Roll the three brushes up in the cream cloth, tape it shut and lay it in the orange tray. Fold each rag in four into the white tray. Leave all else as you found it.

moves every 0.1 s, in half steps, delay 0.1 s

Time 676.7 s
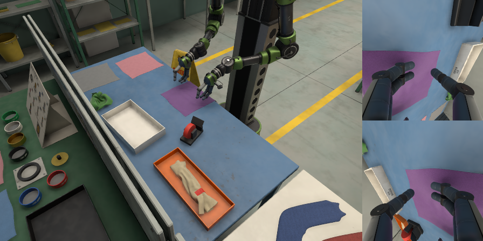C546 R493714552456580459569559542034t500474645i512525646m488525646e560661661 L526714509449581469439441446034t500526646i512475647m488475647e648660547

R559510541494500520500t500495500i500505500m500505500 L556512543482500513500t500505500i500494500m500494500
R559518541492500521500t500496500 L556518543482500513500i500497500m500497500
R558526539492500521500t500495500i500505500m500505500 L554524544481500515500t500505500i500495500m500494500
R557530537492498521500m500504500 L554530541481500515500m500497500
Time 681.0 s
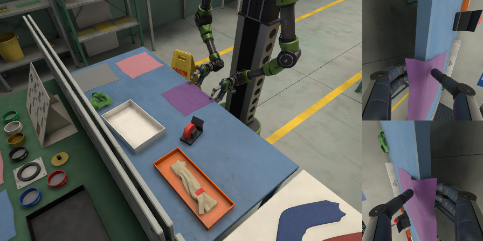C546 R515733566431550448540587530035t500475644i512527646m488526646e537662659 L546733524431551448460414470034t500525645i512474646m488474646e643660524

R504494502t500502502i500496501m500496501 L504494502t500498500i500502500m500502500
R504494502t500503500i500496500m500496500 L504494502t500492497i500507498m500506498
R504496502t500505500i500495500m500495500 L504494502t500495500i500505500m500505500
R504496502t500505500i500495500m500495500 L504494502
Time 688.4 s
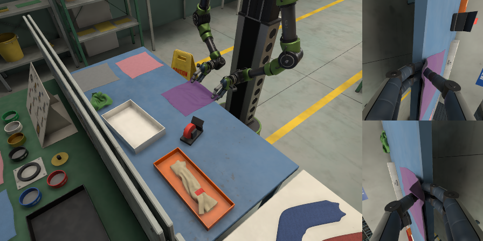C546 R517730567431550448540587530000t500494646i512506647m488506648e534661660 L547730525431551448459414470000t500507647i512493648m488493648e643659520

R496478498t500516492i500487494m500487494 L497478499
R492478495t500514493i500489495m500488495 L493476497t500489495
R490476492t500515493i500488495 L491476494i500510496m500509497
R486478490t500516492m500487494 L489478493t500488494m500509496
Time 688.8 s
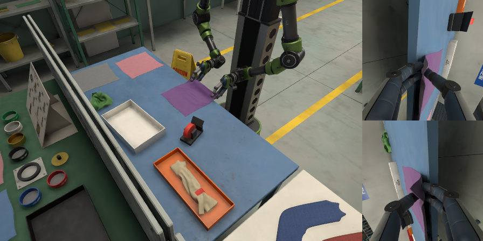C546 R516727567431550448540587530000t500494646i512506648m488506648e534660662 L547727525431551448459414470000t500507647i512493648m488493648e645658519

R485478488t500517492i500487494m500486494 L487478491499500503500t500487494i500511495m500510496
R487482491t500518491i500486493m500485493 L489484493t500486493i500511495m500511495
R491486494i500485493 L491488496t500485493i500512495
Rt500519490m500484493 L494492499m500512495
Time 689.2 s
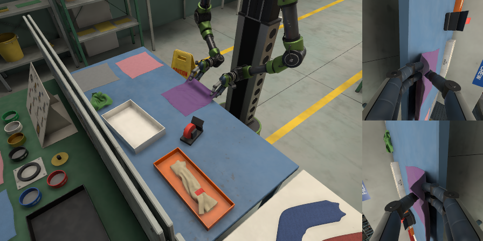C546 R514723565431550448540587530000t500494646i512506648m488506648e536659665 L545723524431550448460413470000t500507647i512493648m488493648e648658521

Rt500520489i500484492m500484492 L499496498t500484492i500513494m500513494
Rm500483492 Lt500483492i500514494
Lt500482491i500514493m500514494
L500500500t500481490i500515493m500514493
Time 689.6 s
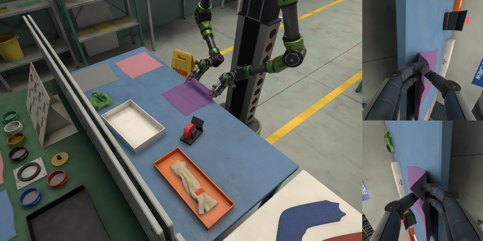C546 R513722565431550448540587530000t500494646i512506647m488505648e537659665 L544722523431550448460413470000t500507647i512494648m488493648e648658522

Li500516493m500515493
Lt500480489i500516492
Lt500479489i500516492m500516493
R499498498501500497500 L500498500501500497500i500516492
R498496497502502496500 L497496499502500496500
R495492496506502491500 L495492496506500491500
R490488495510502486500 L490488492510498486500
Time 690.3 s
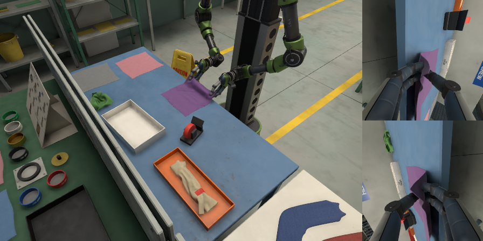C546 R513722564431551448541586530000t500494646i512506647m488505648e537659665 L544722523431551448459414470000t500507647i512494647m488493647e649658522

R485484491513502480500 L486484490514498481500
R481480488516504476500 L481480488518496477500
R480476484519504474500 L480478487519496474500
R479476485518504472500 L479476485521496473500
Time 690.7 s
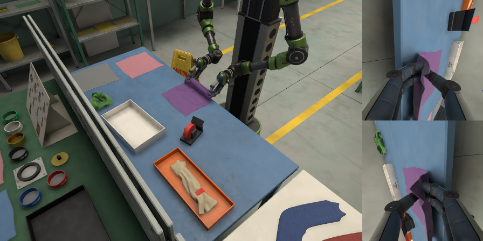C546 R510720563437563455552577537000t500494646i512506647m488505648e541658669 L541720521439563452450423461000t500507647i512495647m488493647e653657526

R478476483520502471500 L478474483521498473500
R478476483520502471500 L476474484522498474500
R478476483520502471500 L474476486522498474500
R475478483518502472500 L473478484522498474500
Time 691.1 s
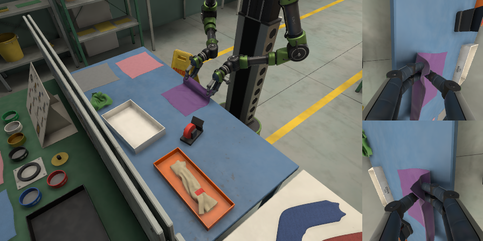C546 R507717560447576463563565543000t500494646i512506647m488505648e549658670 L538717519450576459441435452000t500507647i512495647m488493647e656656534

R474480481518502472500 L472480482522498472500
R470482479518502472500 L470482479522498472500
R470484479520502471500 L470484479522498472500
R469484477520500471500 L469486477522500474500
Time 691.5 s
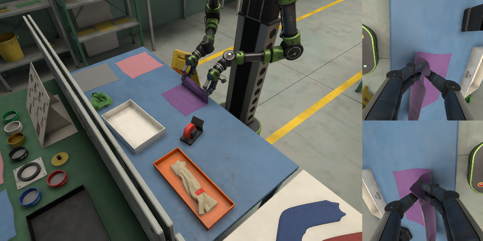C546 R503714557462589474574546549000t500494646i512506647m488505648e555660664 L533714516465589471432455443000t500507647i512495647m488493647e651659542

R469486477520500471500 L467488478522500474500
R469488477520500471500 L467488478522502474500
R466490476520500471500 L467490478522502472500
R466492476520498471500 L466492476522502472500
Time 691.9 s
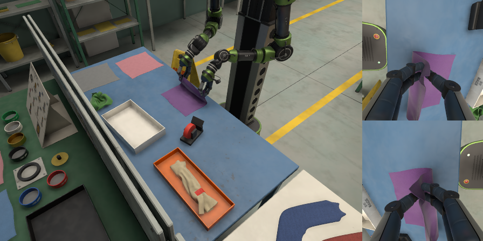C546 R498712554476596484580529553000t500494646i512506647m488505648e557664652 L529712512478596481427471438000t500507647i512495647m488493647e640663546

R466496476520498471500 L466496476522500472500
R466498476520500471500 L465498475522500472500
R465502475520500471500 L465502475522500472500
R462504474520500471500 L465504475522500472500
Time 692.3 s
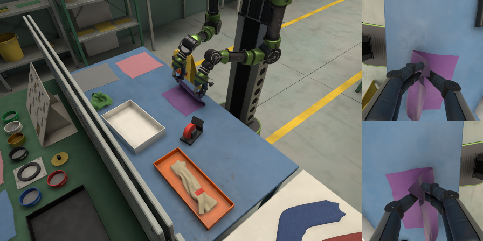C546 R492711549495600497583506555000t500494646i512505647m488505648e552666638 L522712508496600496423495436000t500506647i512495647m488494647e623666545

R462508474520500471500 L463508476522500474500
R462510474520500471500 L462510474522500474500
R462514474518500472500 L462514474522500474500
R462516474518500472500 L464516473522500474500
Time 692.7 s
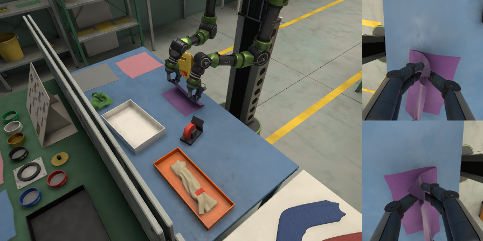C546 R486713545512599509582485555000t500494646i512505647m488505648e543666622 L516713504512599510424515437000t500506647i512495647m488494647e606666540

R463520476518500472500 L464520473520500476500
R463524476517500475500 L462524474518500477500
R463528476516500476500 L463528476517500478500
R463532476514500477500 L465532475518500479500
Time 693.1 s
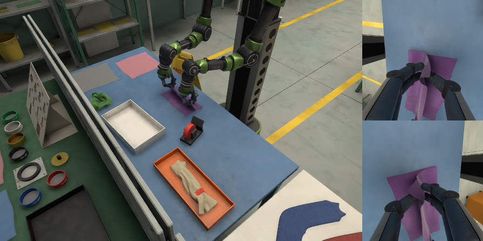C546 R480717541526595518579468553000t500494646i512505647m488505648e532662609 L511717500524595521427532440000t500506647i512495647m488494647e590663532

R466532479512500481500 L467532478514500481500
R472530482511500484500 L471530480512500485500
R479526485509500487500 L479524485510500489500
R485518491 L486518490507500493500
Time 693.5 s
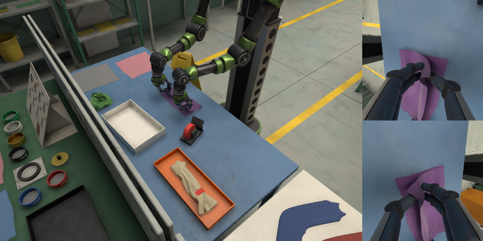C546 R474723537539588526573453549000t500494646i512505647m488505648e521656598 L505723496536588530432547444000t500506647i512495647m488494647e576657525

R491510496502500496500 L492510495
hold
hold
hold
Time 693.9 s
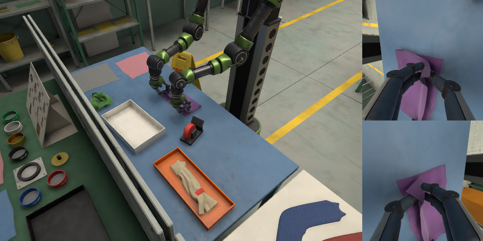C546 R472725536542587528572450548000t500494646i512505647m488505648e517653594 L503725495538586532433550445000t500506647i512495647m488494647e571653522

hold
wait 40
L499498498
L495498496
L491498494
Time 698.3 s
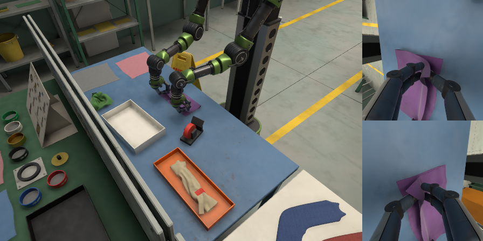C546 R472725536541587528572450548000t500494646i512505647m488505648e517653594 L503725495538587532433550445000t500506647i512495647m488494647e571653522

L491500494
L493500493
Ri500485493m500484492 L494498494t500480489
Rt500514492i500490495m500489494 Lt500486492i500510495m500510495
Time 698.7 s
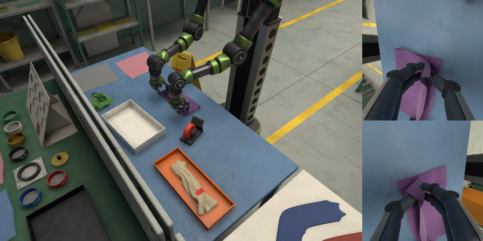C546 R472725536541587528572450548000t500494646i512505647m488505648e517653594 L501725493538587532433550445000t500506647i512495647m488494647e569652521

R503496501t500505496i500496498m500496497 L500496500t500495496i500503497m500504497
Rt500492499i500508500m500509499 Lt500508499i500491499m500493499
R503494501t500498499i500503500m500503499 L501496502t500502499i500497499m500498499
R500494500t500489500i500512500m500512500 L501494502t500511500i500489500m500489500
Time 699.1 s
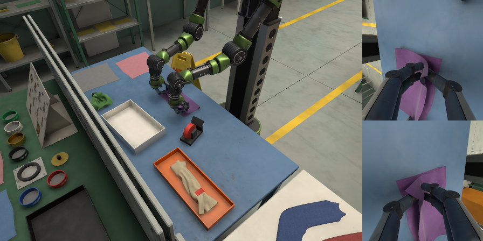C546 R472725536541587528572450548000t500492646i512506646m488506647e517653594 L501725493538587532433550445000t500508646i512493646m488493646e568651521

R500494500t500496500i500505500m500505500 L500492500t500505500i500495500m500495500
R497494499t500489500i500511500m500511500 L499492498t500510500i500490500m500490500
R497492499t500497500i500504500m500503500 L498492497t500504500i500496500m500496500
R492490495t500491500i500509500m500509500 L495492496t500508500i500491500m500492500
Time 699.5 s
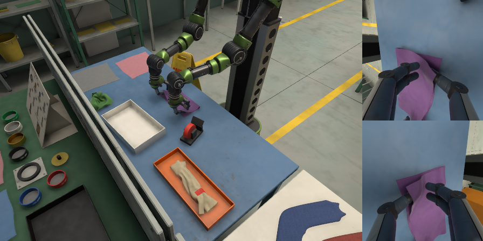C546 R472724535541587528572450548012t500485645i512514646m488514646e517653594 L500724493538587532433550445013t500516645i512486646m488486646e568651521

R490490492t500496500i500504500m500504500 L491490494t500504500i500496500m500496500
R485488488t500492500i500507500m500508500 L486488490t500507500i500493500m500493500
R481482486t500495500i500505500 L481482486
R479476485 L478476483
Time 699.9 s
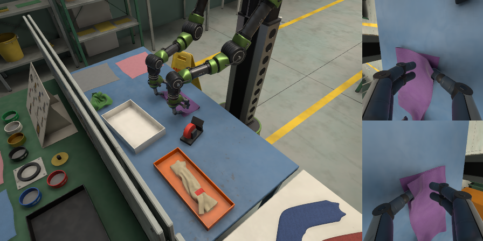C546 R470723534542587528572450548028t500476646i512522647m488522646e516652592 L499723491538587532433550445028t500523645i512478646m488478646e566650520

R478470483 L478470483
R480464484 L479464485
R485464488 L485464488m500499500
R491472494 L491472494
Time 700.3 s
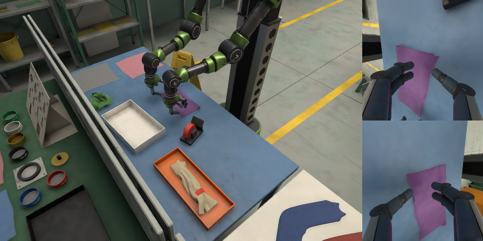C546 R466718531542587528572450548036t500473646i512526647m488526646e512649589 L495718488538587532433550445035t500527646i512475646m488475646e562647517

hold
hold
hold
hold
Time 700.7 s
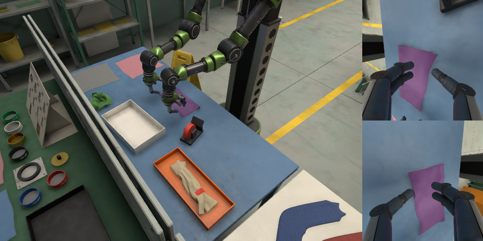C546 R465715530541587528572450548036t500473646i512526647m488526646e511648588 L493715487538587532433550445036t500527646i512475646m488474646e561646517

hold
hold
R504496502 L503496501
hold
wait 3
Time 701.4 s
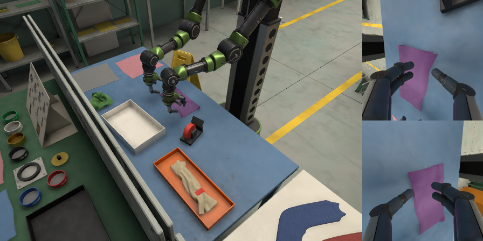C546 R465715530541587528572450548036t500473646i512526647m488526646e512648588 L494715487538587532433550445036t500527646i512475646m488474646e562646517

R503496505498500501500 L502496503498498501500t500501500i500499500m500499500
R505494508498500504500 L503494505498494501500t500503500i500496500m500497500
R511488517494500509500 L504490510495490503500
R518482524491500515500t500499500i500501500m500501500 L504486514492486505500t500504500i500496500m500496500
R522478531488500519500 L506484520489482509500t500504500i500496500m500496500
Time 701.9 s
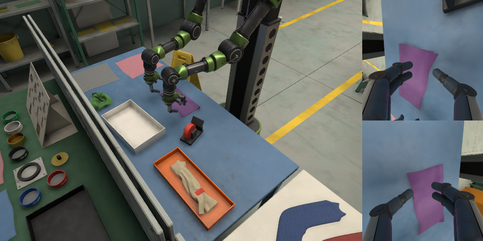C546 R466714531540588527573452549036t500473646i512526647m488526646e513650590 L494714488537587532434549443040t500529646i512472646m488472646e563647517

R527474535487500520500 L507480522488478510500t500504500i500496500m500496500
R529474538485500521500i500501500m500501500 L508480523488476510500t500505500i500495500m500495500
R529474538484500524500t500499500i500501500m500501500 L505480523488476510500
R529476538484500524500 L505482523488474510500t500505500i500495500m500495500
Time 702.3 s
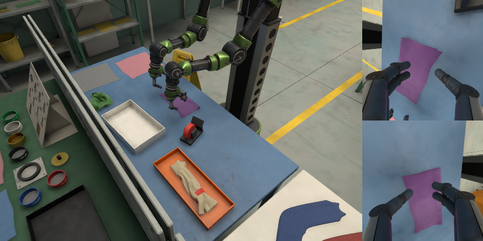C546 R470710537527594518578467553038t500472646i512527647m488527647e523658601 L494711491527592530440540430050t500534646i512467646m488467646e568652522

R528478537486500523500t500499500i500501500m500501500 L503484524488472510500t500504500
R530484536485500521500i500501500 L503488527486470509500t500506500i500494500m500494500
R531488535485500521500t500499500i500502500m500501500 L504492528487468506500t500504500i500496500m500496500
R535492532486500523500i500501500m500501500 L502496529486468504500t500506500i500494500m500494500
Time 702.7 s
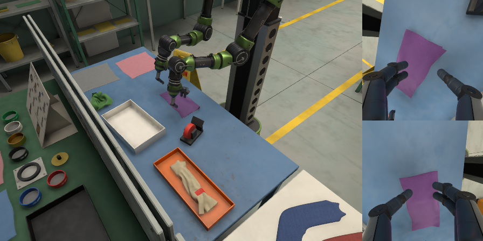C546 R474706543514599509582483555040t500471646i512528647m488528647e533664612 L494709495517595526451531418061t500540646i512462646m488462646e574656526

R536496531486500523500t500499500i500501500m500501500 L501500532486466504500t500503500m500496500
R536498531486500523500t500499500m500501500 L501500532486464504500t500506500i500494500m500494500
R536500531485500521500t500499500i500501500m500501500 L501502532486462504500t500503500m500496500
R538502530485500521500t500499500m500501500 L501502532486462504500t500506500i500494500m500494500
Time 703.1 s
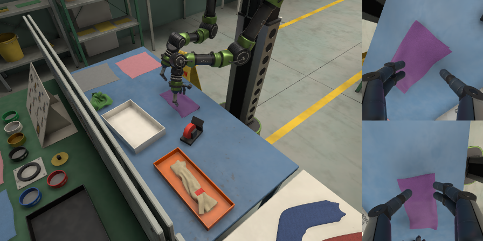C546 R480706548500600500583499556042t500470646i512529647m488529647e544666625 L494709500509597521469523408071t500545646i512456646m488456646e576658530

R538502530486500523500t500499500i500501500m500502500 L500504533485462502500t500504500i500496500m500496500
R538502530484500524500i500501500m500501500 L500504533485462502500t500507500i500493500m500493500
R538502530484500524500t500499500i500502500m500501500 L500506533485462502500t500504500i500497500m500496500
R538504530483500522500t500499500m500501500 L501506532486462504500t500506500i500494500m500493500
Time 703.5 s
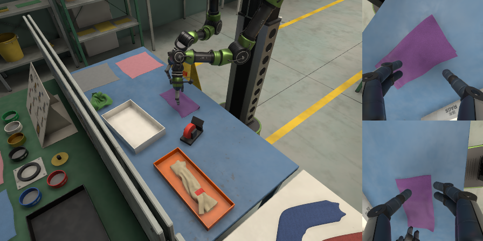C546 R485706553487599492582516555044t500469646i512530647m488530647e553666638 L494710506504599514490514401083t500551646i512450646m488451647e578658534

R541504531483500522500t500498500m500502500 L501508532488462503500m500496500
R544506532484500524500 L500512531489460502500t500506500i500493500m500494500
R546506535483500525500i500501500 L499514529490460499500t500504500i500496500
R549510536483498525500t500499500m500501500 L500518526492460498500t500506500i500494500m500494500
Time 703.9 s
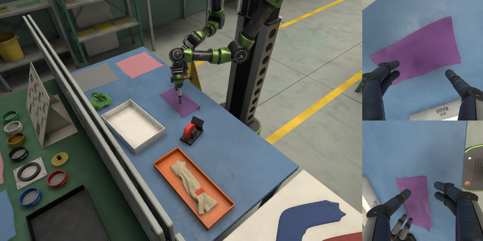C546 R492707558473595482579532552047t500467646i512531647m488531647e560663652 L493711511500600507513507401095t500556646i512445646m488445647e577658537

R550512537483498525500t500498500i500502500m500502500 L499520524494460499500m500496500
R551512536482498528500 L499522524494460499500t500506500i500494500m500494500
R552514538482498528500i500502500 L501524523496460498500
R554516537482498528500t500499500 L501526521496462498500t500505500i500494500m500494500
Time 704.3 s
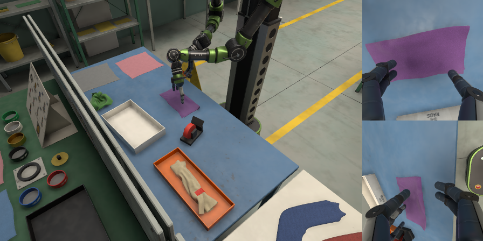C546 R499709564461589474573546549049t500466646i512532647m488533647e561658668 L493715515499600503534503406105t500561646i512440647m488440647e573657538

R555518539480498529500t500498500i500502500m500502500 L500528519497466499500t500504500
R557518537479498530500 L501532516497472499500
R558520539479496530500t500498500i500502500m500502500 L500532512500478500500
R555520539479496527500 L502532506500484500500
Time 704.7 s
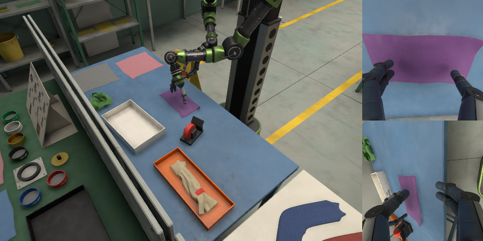C546 R509712571446576463562565543053t500464646i512534647m488534646e549653680 L493720518500600500554500416116t500567646i512434647m488434647e569655539

R550520535482496523500 L502530503500488500500
R539516525486498519500m500501500 L503524501500492500500
R530512517491500513500 L503516501
hold
